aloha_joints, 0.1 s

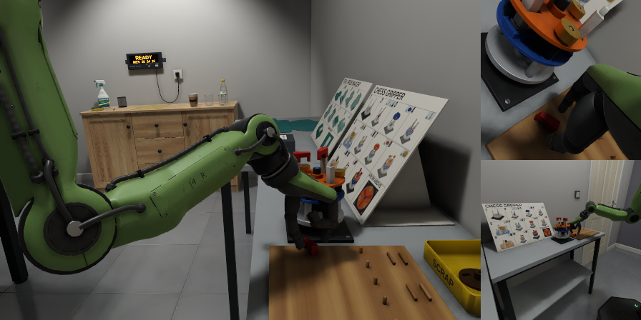R joints -1 19 108 -74 20, 470 -301 41, -4 -13 -99, 96 -28 -1, 21, tips 15 22 124, 15 72 125, 7 43 74, -10 40 66. Torso joints 765. Base. Camera 53 -676 352, 56 78 -27, 80 -59 -5
[-0.017, 0.333, 1.882, -1.292, 0.348, 0.22, 0.015, 0.022, 0.124, 0.015, 0.072, 0.125, 0.007, 0.043, 0.074, -0.010, 0.040, 0.066, 0.765, 0.000, 0.000, 0.000]

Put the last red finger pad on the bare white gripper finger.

[-0.024, 0.327, 1.852, -1.250, 0.337, 0.16, 0.015, 0.026, 0.124, 0.015, 0.068, 0.125, 0.007, 0.043, 0.073, -0.010, 0.040, 0.066, 0.765, 0.000, 0.000, 0.000]
